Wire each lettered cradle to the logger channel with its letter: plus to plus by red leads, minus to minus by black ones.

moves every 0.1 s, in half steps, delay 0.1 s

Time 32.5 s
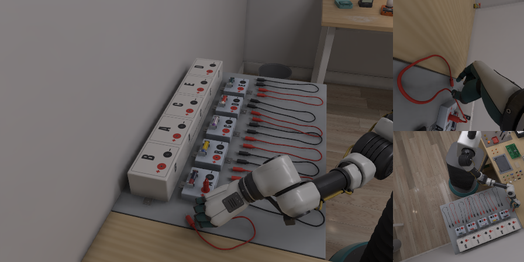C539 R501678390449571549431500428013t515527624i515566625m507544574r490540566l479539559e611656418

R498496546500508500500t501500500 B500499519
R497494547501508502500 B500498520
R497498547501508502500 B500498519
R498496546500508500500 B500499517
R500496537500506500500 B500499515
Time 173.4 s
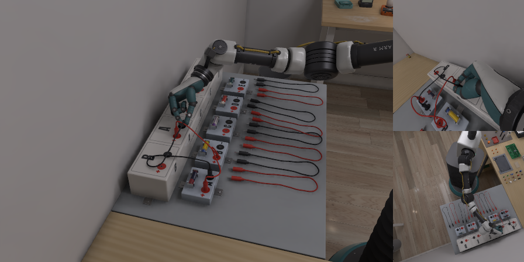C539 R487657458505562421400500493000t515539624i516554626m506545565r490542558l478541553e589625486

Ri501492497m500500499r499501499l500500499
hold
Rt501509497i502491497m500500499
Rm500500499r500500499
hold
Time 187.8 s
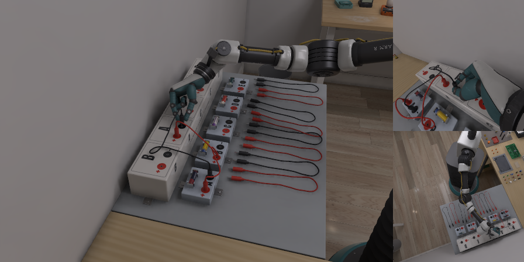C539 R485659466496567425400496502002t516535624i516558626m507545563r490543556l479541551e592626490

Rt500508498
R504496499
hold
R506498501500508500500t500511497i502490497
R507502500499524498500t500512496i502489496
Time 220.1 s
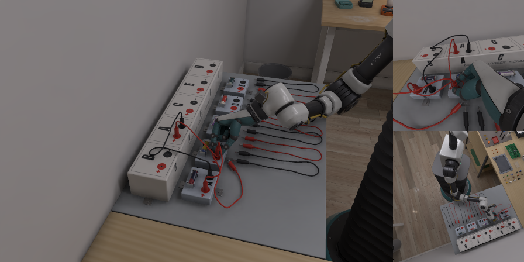C539 R512674445463571440415498552001t515535624i516558626m507545563r490543557l478542551e618666501

R503502498495532489500t501517494i503482493
R505502494494538492500t501520493i503479492r500500499
R505502494498540497500t502522492i504477491
R506502495499540498500t502524490i505475489m500500499
R507502493502534499500t502526489i505474488
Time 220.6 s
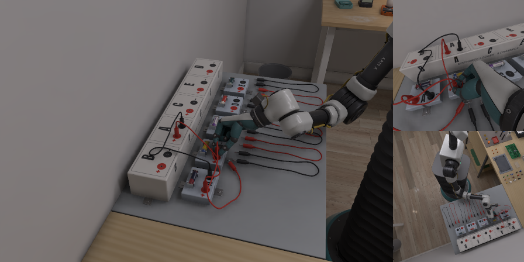C539 R512674445448571453437505578000t515536624i516557626m507545563r490543556l478542551e619668487

R504502495502508499500
R500502500500480500500
R497500507500464500500t503525490
R499500506500460500500
R497500502500460500500
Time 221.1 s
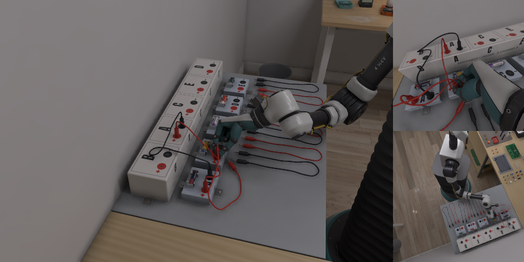C539 R512675446456572446425504566000t515536624i516557626m507545563r490543556l478542551e618667493

R498500501500462500500
R500500500500476500500
R502500499500490500500
hold
hold
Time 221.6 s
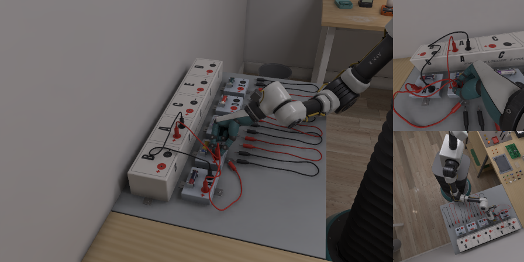C539 R512675446466572439415504552000t515536624i516557626m507545563r490543556l478542551e616665501

hold
Rt502518493i503482492m500500502r500499502l500499501
R503500500t500504498i500497497m500499505r500499503l501498503
Rt500494500i499508499m500497508r500498508l501498507
Rt500492500i499509500m500499509r500499505l501499505
Rt500492500i499509500
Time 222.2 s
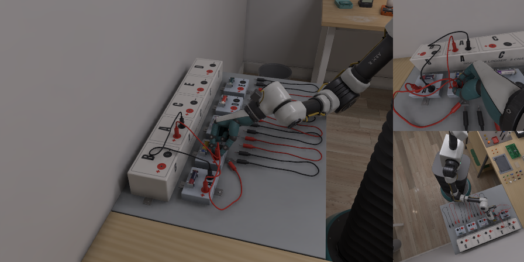C539 R512675446467572439415504552006t515532624i516562625m507543570r490541562l479540557e616665501

Rt500496500i499504500r500500502l500500502
Rm499500502
Rr500500502l500500502
Rt500501500r500500502
R502494499
R502490499
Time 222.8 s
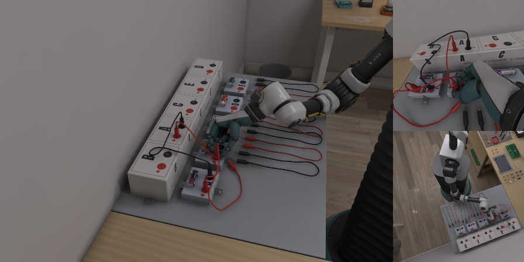C539 R512675446466572439415504552011t515528624i515566625m506543575r490541566l479540559e616665501

R503486498
R503474498l500499500
R500464497
R500470497
hold
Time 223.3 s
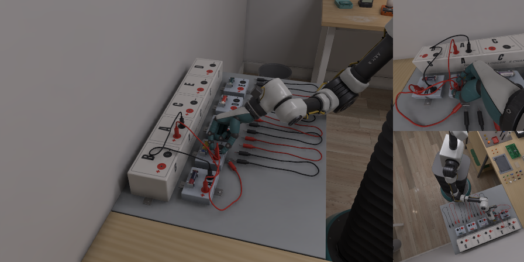C539 R512670445466572439415504552011t515528624i515566625m506543575r490541566l478539559e614664501

R502496499
hold
hold
R502498503t500493500i500506500
hold
R500500507
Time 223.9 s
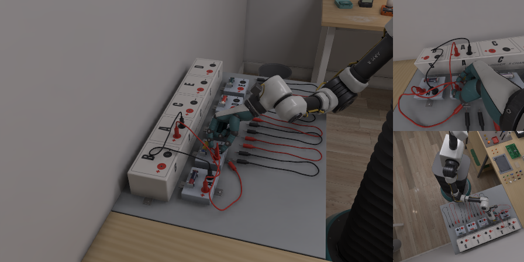C539 R512670446466572439415504552018t515524624i515570625m506543575r490541566l478539559e614664501

R501502509
R501508509
R502512506
R502516506
R504518505
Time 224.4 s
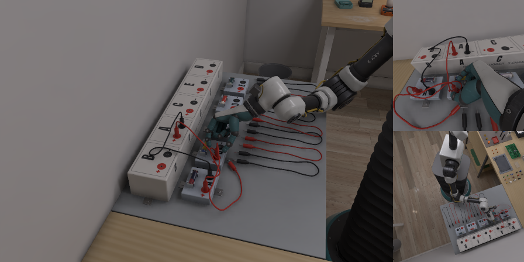C539 R511673448466572439415504552021t515521624i515572625m506543575r490541566l478539559e615664504

R511512502
R518506502
R524500500
R526498499
R522496496
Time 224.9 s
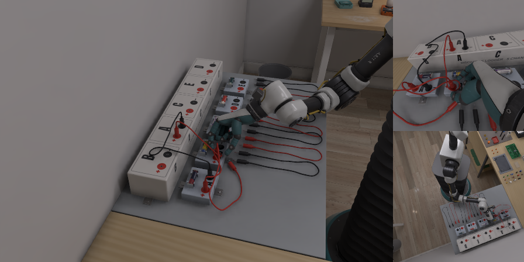C539 R515676448466572439415504552021t515521624i515572625m506543575r490541566l478539559e618666505

R515492497
R503484498
R492474499
R484470494
R481472491
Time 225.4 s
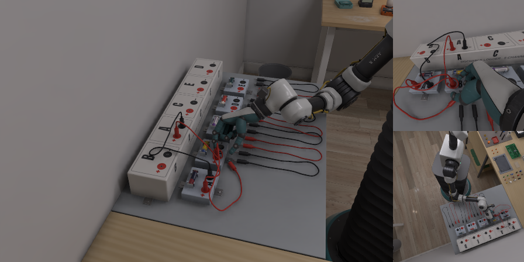C539 R515672448466572439415504552021t515521624i515572625m506543575r490541566l478539559e617665505

hold
R498490497
hold
hold
hold
R498496497t500505500i500497500
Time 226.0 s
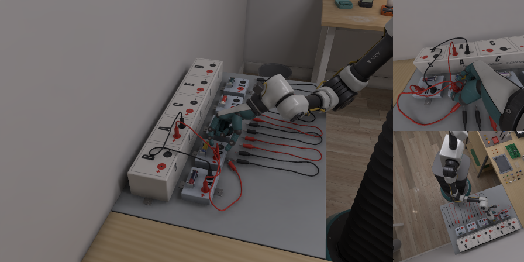C539 R513670447466572439415504552021t515521624i515572625m506543575r490541566l478539559e615664503

R494496492
R494496492t500505500i500497500
R495496494t500503500i500497500
Rt500502500i500497500
Ri500497500
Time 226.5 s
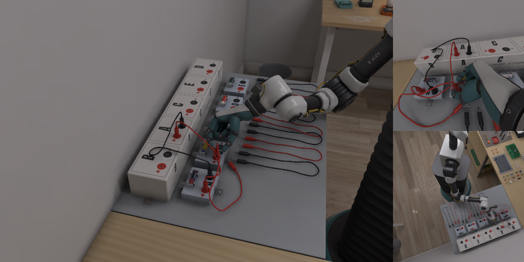C539 R511670445467572439415504552014t515527624i515569625m506543574r490541566l478539559e614664501

Rt500503500m500500499
Rt501511498i501491498m500500498r500500498l501501498
Rt500504499i500497499m500501500r499500500l501500500
Rt499502500i499498500r500500501
R503498500t499500501i499501501m500500501
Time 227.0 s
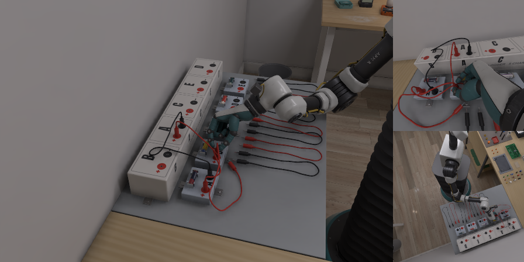C539 R511670445466572439415504552006t515533624i515564625m506544574r490540566l479539559e614664501

Rl500500501
Rt500503501i500497501
Rt500504500
Rt500504500i500496500
Rt500505500i501494500
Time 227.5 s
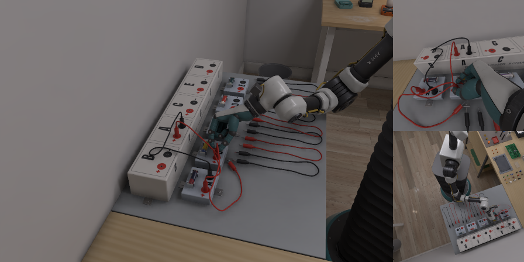C539 R511670445466572439415504552000t515537625i516560626m506543574r490540566l479539560e614664501

Rt500505500i501494500
Rt500499500i501494500
Rt500508497i501492497r500500499l500500499
Ri501493497m500500498r500500498l500500498
Rt501512497i501493498r500500497
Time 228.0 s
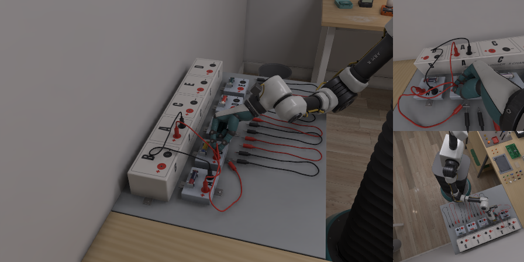C539 R511670445466572439415504552000t515538624i516556625m506543574r490540566l479539559e614664501

Ri501491497m500500497r500500497l500501498
Rt501511497i502490497m500500497r500500497l501501498
Rt501512496i502488496m500500497r500500497l501501497
Rt501513495i502487495m500500497r500500497
R503500500t501514495i502486495m500500497r500500497l500500498
R503502500t501515494i502485494m500500497r500500497l500500498
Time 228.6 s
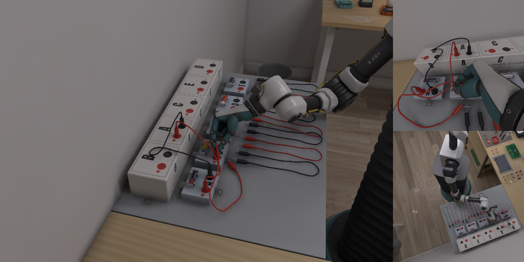C539 R512670445466572439415504552000t516540625i516556626m506544568r490540560l479540554e614664501

R503508500500496500500t501517494i502484494m500500497l500500498
R502516499500488500500t501518493i502483493m500500497r499501498l500501498
R501522502499482498500t501519493i503482493m500501498
R500524503500476497500t501520492i503481492
R501524502500488497500t502521492i504480492r500501500
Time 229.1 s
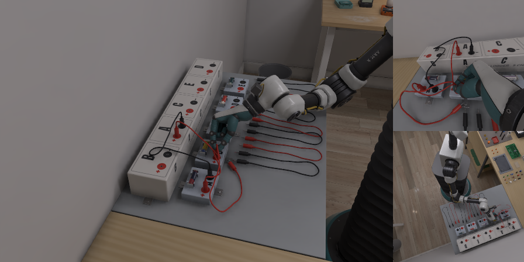C539 R512672446473571435409504542000t516540625i516555626m506544565r490541558l478541552e613662507

R504520499500516497500t502522491i504479491
R508520497502528496500t501524490i504479490
R506518495502520496500t501525489i504478489
Rt501526489i504477489
Rt501527488i503475488
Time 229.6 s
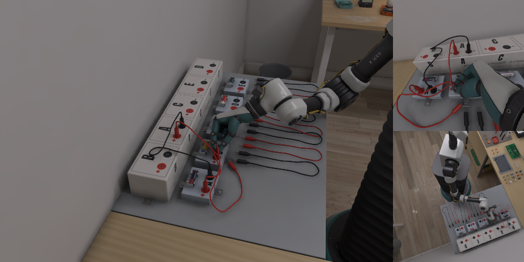C539 R512672446465570438415504552000t517540625i517555625m506545565r490542558l478541552e615665502

hold
Rt502528487i504474487r500501499
Rt502529486i504472486m500500499
R500516497
R502506499t501520491i503481491m500500502r500499501l500500501
R504496502t499502497i500498497m500499505r500498504l501499504
R506494508t499488500i499510500m500499509r500498508l501497505
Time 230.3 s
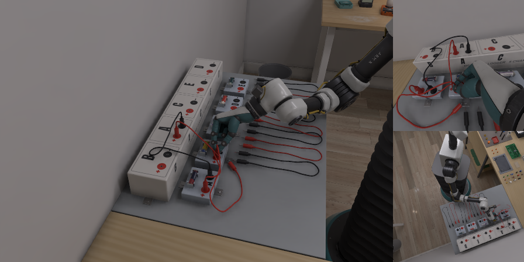C539 R512672446466571438415504552000t516541624i516553625m506544565r490542558l478541553e615665503

R511492515t499482501i498515501l500498506
R520484528t499486502m500500505
R526474540t500494501i499506501r500500502
R528458546
R527450545
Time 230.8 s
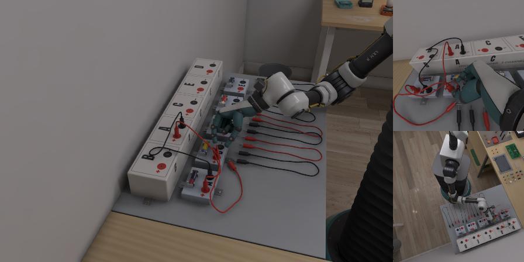C539 R516668453466571439415505552013t515527625i515567625m506544574r490540565l478539559e615660517

R519462526
R509484509
hold
hold
hold
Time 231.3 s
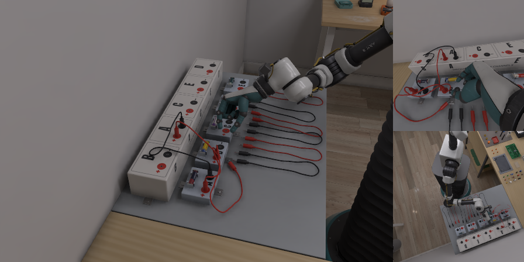C539 R519663458466571439415505552013t515527625i515567626m506544574r490540566l478539559e614656525

hold
R502498499
hold
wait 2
R510496497510498503500
R520498493522494506500
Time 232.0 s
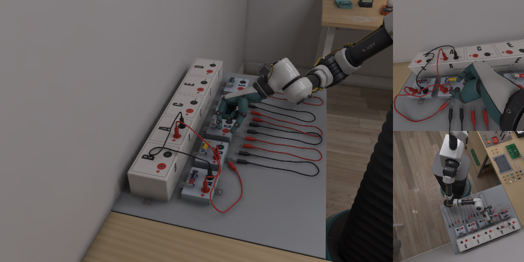C539 R520663458466574441414501551013t515527625i515567626m506544574r490540566l478539559e614656524

R531498488537490510500
R540498484550486511500
R538498480556484509500
R529498479556482506500
R520500480557480504500
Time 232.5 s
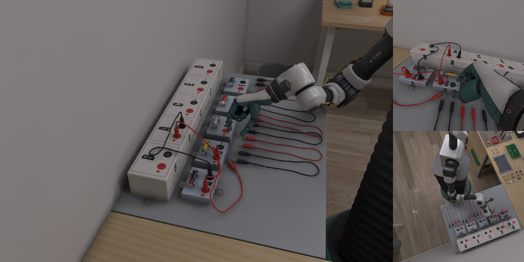C539 R528664455466590474409475533013t515527625i515567626m506544574r490540566l478539559e621667504

R515500479557480501500
R512502476558480498500
R510502473555480495500
R508504470556478492500
R507504468556476492500
